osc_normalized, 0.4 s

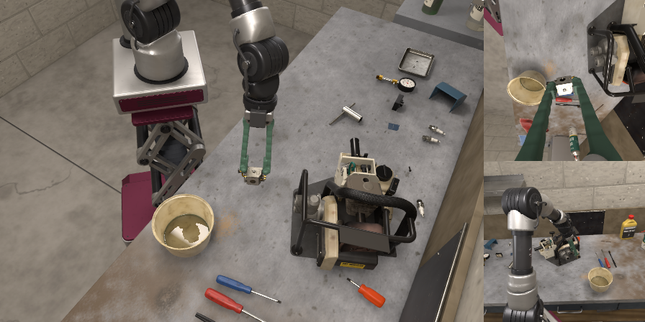R 226 -471 215, -9 -24 -97, 95 -32 0, 34. Camera 91 -953 895, 13 59 -80, 98 -21 0

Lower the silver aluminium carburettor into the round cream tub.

[-0.559, -0.085, -0.062, 0.000, 0.000, 0.000, 1.00]
